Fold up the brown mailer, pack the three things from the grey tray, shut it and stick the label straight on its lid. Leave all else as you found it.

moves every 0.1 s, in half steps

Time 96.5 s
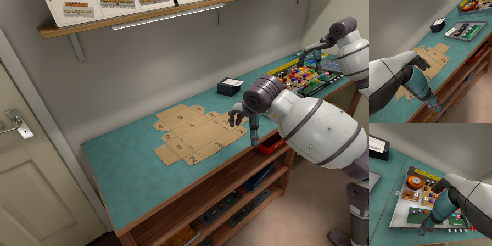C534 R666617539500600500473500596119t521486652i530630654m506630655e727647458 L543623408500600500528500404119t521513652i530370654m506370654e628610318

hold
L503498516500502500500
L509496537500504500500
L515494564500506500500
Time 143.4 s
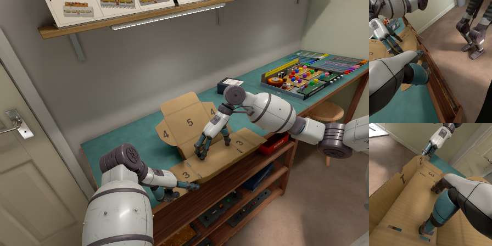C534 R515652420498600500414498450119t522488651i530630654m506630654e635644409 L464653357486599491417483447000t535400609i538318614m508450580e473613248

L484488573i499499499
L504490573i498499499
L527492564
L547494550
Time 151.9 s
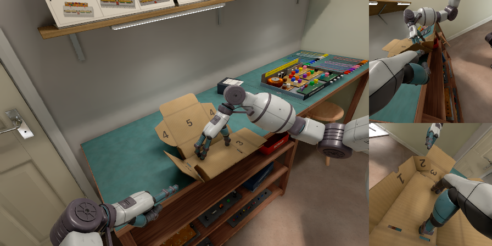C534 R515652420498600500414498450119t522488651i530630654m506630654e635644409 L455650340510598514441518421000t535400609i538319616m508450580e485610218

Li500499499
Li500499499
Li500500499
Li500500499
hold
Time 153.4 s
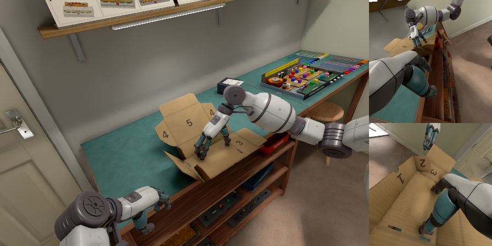C534 R515652420498600500414498449119t522488651i530630654m506630654e635644409 L461643339507599511447513416054t521474652i530393654m505405653e485607214

L564428491489480506500t499530501i500499500m502474504e507466464
L564424493487480507500t500521500i500491500m501484501e502464469
R502516500 L564426493489480504500t500518500i500489500m502485501
R500502500 L562426494489480504500t500514500i500489500m501488500
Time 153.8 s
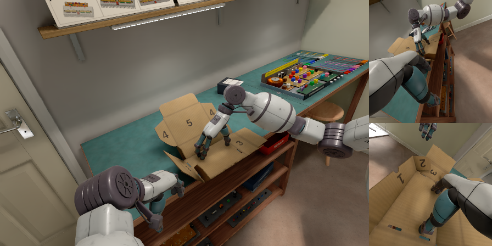C534 R515652420498600499414498450119t523490651i530630654m506631655e635644409 L474627336501600503460503409097t521500653i530383655m506383655e486599207

R500482498m501497501 L570448512488480502500t500512500i500489500m500489500
R500458498t499499501 L579474547488478502500t500511499i500490499m500489500
R509456504t498496501m500500499 L571494557492480500500t500507499m500492500
R520476510502498498500m499502499 L548500545496486499500t500504499
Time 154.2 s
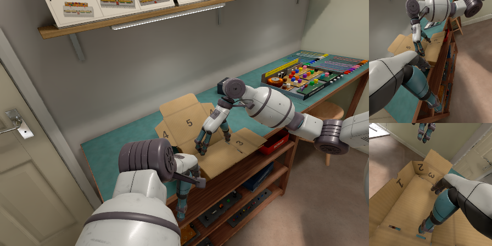C534 R516645420500600500414500449119t522488652i530630654m507628656e633641412 L489621344500600495474495404119t521512652i530371654m506371655e477586211

R531494510t499497499m499502499 L533502530498492498500e465438519
R533496510502500498500 L527502523498494500500
R533496510 L527502523498492500500e481496528
R531496512500500498500 L526502527500492498500e493550536
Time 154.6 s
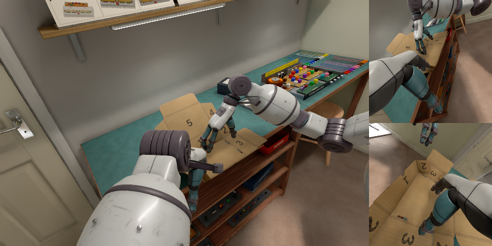C534 R523643423501600501414502449119t522487652i530630654m506630655e638641413 L495621350499600493479493402119t521514652i530371654m506370655e471577216

R538498515500498498500 L527504535498490498500e498592551
R548496517502498498500 L533506544496488501500e498606580
R557494519501498496500 L540506555494488501500i500499500
R566494523501500496500 L543508563492486502500
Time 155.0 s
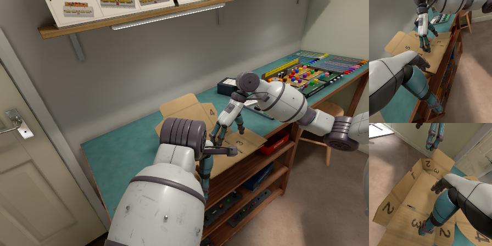C534 R532643426503600502415504448119t522487652i530630654m506630655e645641415 L501622358501600490487491401119t521514652i530371654m506370655e470597231

R579492529501498496500 L547512580492480502500
R592490532501498496500e569496509 L550516594490476502500
R597488536503498495500e581486516 L553520602491476504500e509572666
R598490533503498495500e600466531 L551528600493478504500e513550648
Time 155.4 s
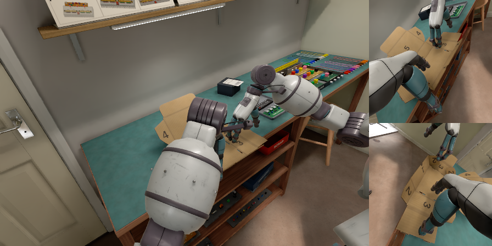C534 R553640433506600505415507447119t522487652i530630654m506630655e660640418 L513626379502599483505483402119t521514652i530370653m506370655e470615263

R602494529501498494500e605464526 L542552587495480503500e524546607
R602498520501498494500 L530576569496484501500
R602508508501498496500 L515596546500490500500
R602514498501498496500 L504596528
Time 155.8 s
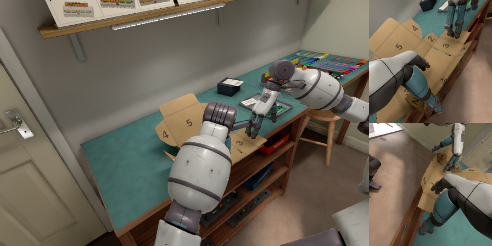C534 R572640437508599506416510446119t522487652i530630654m506630655e681634420 L518639392503598480514480403119t521514652i530370653m506370655e476624280

R602518492503498493500 L498570511502498502500
R596518489503498493500 L498540500
R580518490 L498522498
R556514493499498496500 L499522496
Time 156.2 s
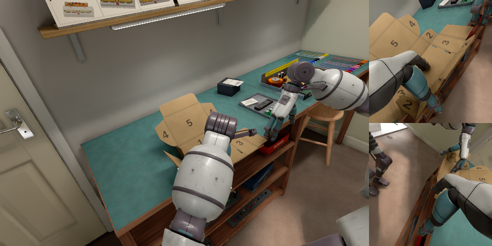C534 R593644435511599508417513446119t522487652i530630654m506630655e701631415 L518648393502599483516483403119t521514652i530370653m506371654e479627277

R526508499
Lm500498500
hold
Lm500497501
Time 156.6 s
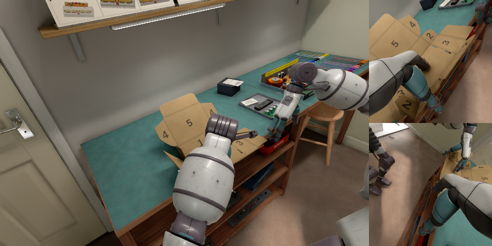C534 R595645435512599508418514445119t522487652i530630654m506630655e705630414 L518649394502599485516485402119t521514652i530370653m506372654e479628276

hold
Lm500496501
R498502502 Lm500496501
hold
Lm500495501
hold
Lm500494501
hold
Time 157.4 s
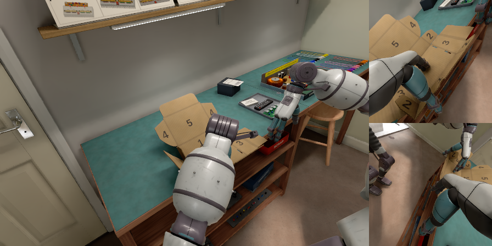C534 R595645435512599508418514445119t522487652i530630654m506630655e705630414 L518649393502599485516485402119t521514652i530370653m506371655e479628275

hold
Lm500493500
hold
hold
hold
Lm500492499
hold
hold
hold
Lm499492499
Lm499491499
hold
hold
hold
hold
Lm500491499
hold
Lm500490499
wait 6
Lm500490500
Lm500489500
hold
Lm500489499
hold
hold
Rt503515502i501511496m500490500
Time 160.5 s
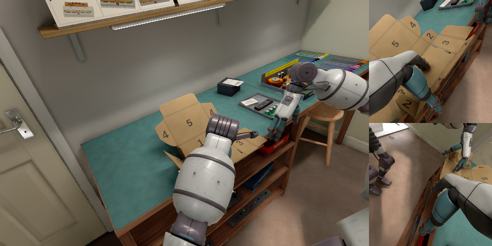C534 R595645435512599508418514445119t522487652i530630654m506630655e705630414 L518649393502599485516485402119t521514652i530370653m506370655e479628275

Rt504526503i502508497m500481501 Lm500489498
Rt504533504i504508497m499481501
Rt503533500i503508496m498483500
Rt504537495i502508496m500482498 Lm499488498
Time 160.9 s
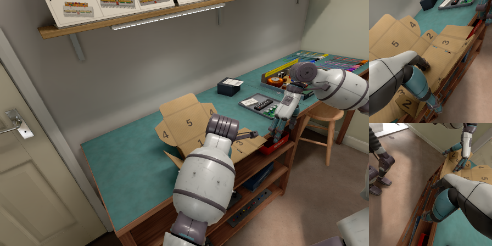C534 R595645435512599508418514445078t526525655i534640650m505607655e705630414 L518649393502599485516485402119t521514652i530370653m506370655e479628275

Rt505537491i501508496m501482497
R499502504t505535488i501508496m502482496
Rt505532484i501507496m501483495
R498502502t505530480i501507495m501483494 Lm500495500
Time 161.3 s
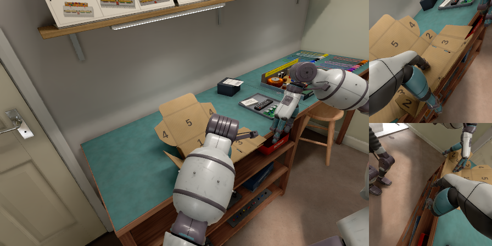C534 R595645435512599508418514445027t532568640i535648645m506584650e705630414 L518649393502599485516485402119t521514652i530370653m505364653e479628275

Rt504527477i501507495m500484493 Lm500496500
Rt504522479i501507495m500485492 Lm500497500
Rt503517483i501507495m500485491 Lm500498500
R500504500500502500500t502514486i501507495m501486490 Lm500499501
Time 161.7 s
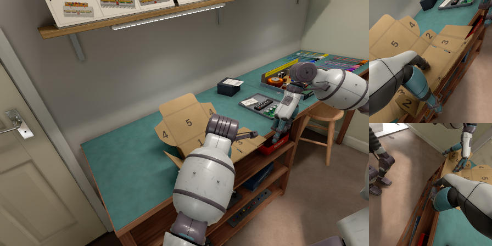C534 R595645435512599508418514445000t537595615i535650644m507564640e705630414 L518649393502599485516485402119t521514652i530370653m506365653e479628275

R502512491499508504500t501509491i500507495m501487490 Lm500500501
R506524480496514511500i500507495m500488489 Lm500501501
R512538469493520516500i500507495m500489488e550530433 Lm500501501
R514548460491526518500i501507495m500490488 Lm500502502
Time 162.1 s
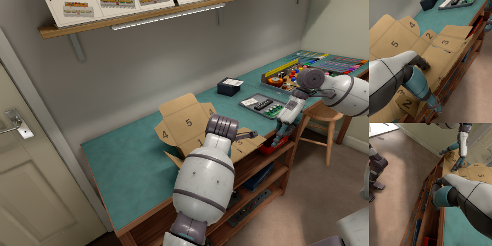C534 R596649431506600504412507453000t538602609i535654642m507551628e711633407 L518649394502599485516485402119t521514652i530370653m506366653e479628275

R511552455490530520500i501507495m500491488 Lm500503502
R502548451490530522500t500500499i501507495m500492487 Lm500504502
R485544444493528524500i501507495m500493487
R467540435495528524500i501506495m500493487e512550385 Lm500505502
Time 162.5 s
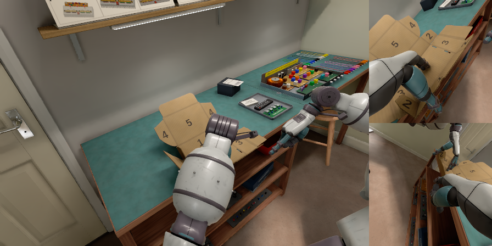C534 R595660419488599497404488475000t538602608i536662636m507539609e721641385 L518649394502599485516485402119t521514652i530370653m506366654e479628275

R445532431496528523500i501506494m500496488e487558386
R430526428496526523500i500506494m500498491e471560387 Lm500506502
R421520430498524521500i500506494m500501494e456560391 Lm500507502
R417518433498522519500i500506494m500502495e445556397
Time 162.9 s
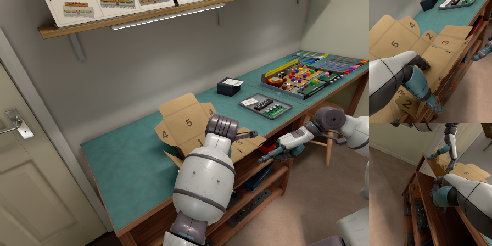C534 R580665404473596498404473494000t538602608i536665633m507537598e716653362 L518649394502599485516485402119t521514652i530370653m506366654e479628275

R412512436499516515500i501506494m500502495e432550416 Lm501508502
R411510440502510510500i501506494m500502495e424544438
R422506455501506506500i501506494m500503495e432534455 Lm501509502
R442506467501504504500i501506494m500503496
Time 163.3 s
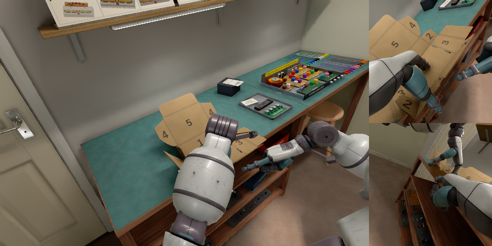C534 R563667393467594500406467502000t538602608i537668630m507540591e702663348 L518649394502599485516485402119t521514652i530370653m506367654e479628276

R468502482i501506494m500503496 Lm500510502
Ri501506494m500503496
R498500500i500506494m500503496 Lm500511502
Ri500505493m500503496
